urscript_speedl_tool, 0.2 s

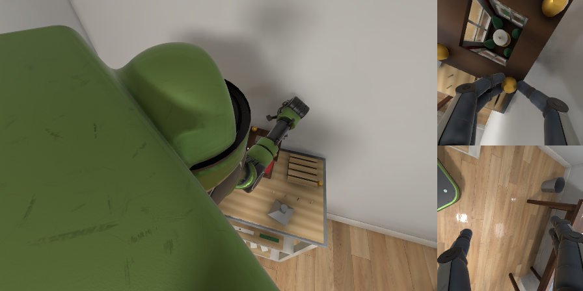R 405 887 -250, 43 90 2, 90 -43 3, 126, tips 0 -75 146, 12 74 147, -12 74 147. L 300 785 631, 0 100 -5, -1 5 100, 20, tips 0 20 145, 12 -17 147, -12 -19 147. Base. Head 68 55. Camera 998, 0 82 58, 100 0 0

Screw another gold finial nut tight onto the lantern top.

speedl(in_tool([0.000, 0.001, 0.002, 0.00, 0.00, 0.00]), a=5) # right
rq_move(0) # right
set_thumb([0.000, 0.000, 0.000]) # right
set_index([0.000, 0.000, 0.000]) # right
set_middle([0.000, 0.000, 0.000]) # right
speedl(in_tool([0.008, -0.006, 0.000, 0.00, -0.12, -2.22]), a=5) # left
rq_move(213) # left
set_thumb([0.000, -0.001, 0.001]) # left
set_index([0.000, 0.002, 0.002]) # left
set_middle([0.000, 0.000, 0.002]) # left
set_base([0.000, 0.000, 0.00])
set_head([0.00, 0.00])
